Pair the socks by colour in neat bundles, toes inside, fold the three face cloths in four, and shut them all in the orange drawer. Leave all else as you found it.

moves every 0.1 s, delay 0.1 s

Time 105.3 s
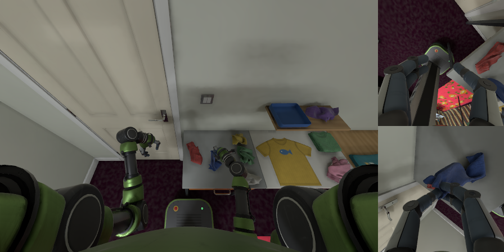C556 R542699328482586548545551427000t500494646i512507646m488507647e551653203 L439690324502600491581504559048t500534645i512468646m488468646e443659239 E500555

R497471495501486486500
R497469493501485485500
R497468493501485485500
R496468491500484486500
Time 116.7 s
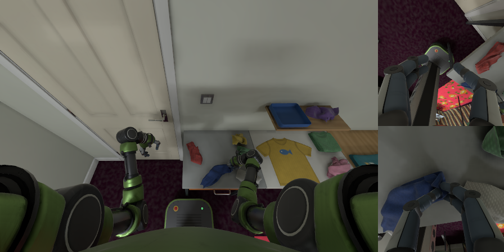C556 R580743318499600500599501485000t500495645i512507646m488507647e558659244 L439690324502600491581504559048t500534645i512468646m488468646e443659239 E500555

R501501500
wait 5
R500499499
hold
hold
R497495499
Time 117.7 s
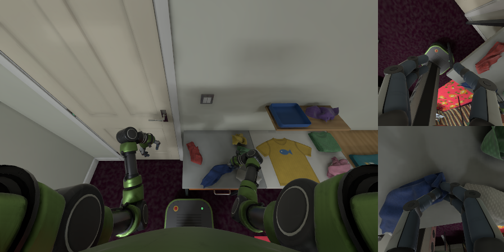C556 R580744318499600500599501485000t500495645i512507646m488507647e558659245 L439690324502600491581504559048t500534645i512468646m488468646e443659239 E500555

R493488500501500500500
R488479500502500499500
R483472500504499499500
R479466499505499500500
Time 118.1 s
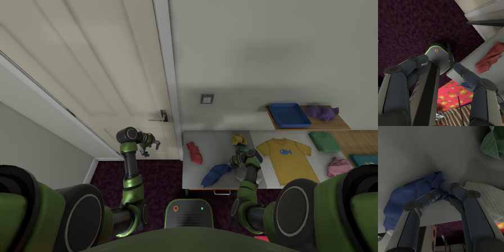C556 R578740319500600501599500486000t500495645i512507646m488507647e556659241 L439690324502600491581504559048t500534645i512468646m488468646e443659239 E500555

R476461500506499500500
R475458500507499500500
R474457500507498500500
R474456500507498500500
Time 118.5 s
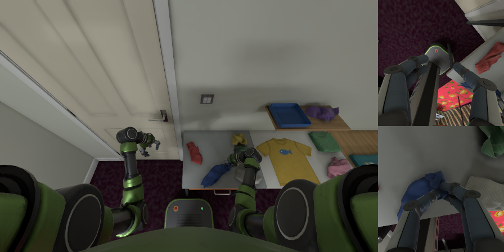C556 R571727319500600508599501487000t500495645i512507646m488507647e553659233 L439690324502600491581504559048t500534645i512468646m488468646e443659239 E500555

R474456500507498500500
R473457499506499500500
R472458498506499500500
R470458498506498500500
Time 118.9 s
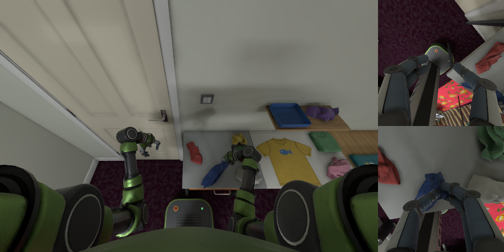C556 R563715319500599515599501489000t500495645i512507646m488507647e551659228 L439690324502600491581504559048t500534645i512468646m488468646e443659239 E500555

R469459497506498500500
R469460497506498500500
R469460496506498500500
R468460496506498500500
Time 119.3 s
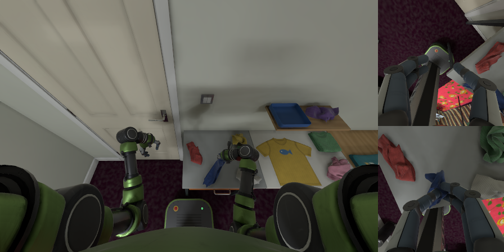C556 R552700319500598522600502491000t500495645i512507646m488507647e551658221 L439690324502600491581504559048t500534645i512468646m488468646e443659239 E500555

R468460495506498500500
R468460496506498500500
R468460496506498500500
R468461496506498500500
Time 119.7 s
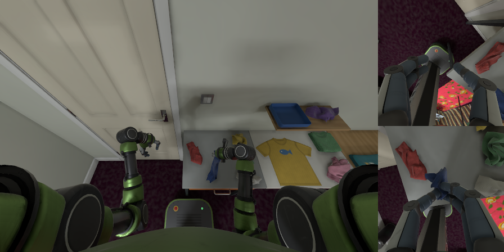C556 R543689318501596528600502493000t500495645i512507646m488507647e553657218 L439690324502600491581504559048t500534645i512468646m488468646e443659239 E500555

R468462495506498500500
R466466495506498500500
R463470495506498500500
R459478495505498500500
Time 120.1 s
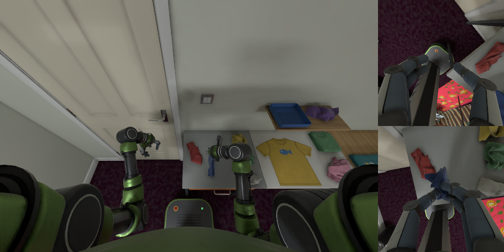C556 R532676317500594534600501495000t500495645i512507646m488507647e556657217 L439690324502600491581504559048t500534645i512468646m488468646e443659239 E500555

R456485494503498500500
R453491494502498500500
R451495493
R450497493502498501500
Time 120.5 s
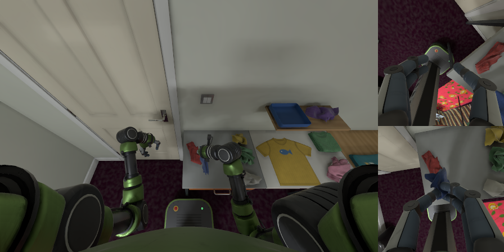C556 R517670315500592538600501497000t500495645i512507646m488507647e561658222 L439690324502600491581504559048t500534645i512468646m488468646e443659239 E500555

R450499493502498501500
R451502493
R452505494501498500500
R455512495500499500500
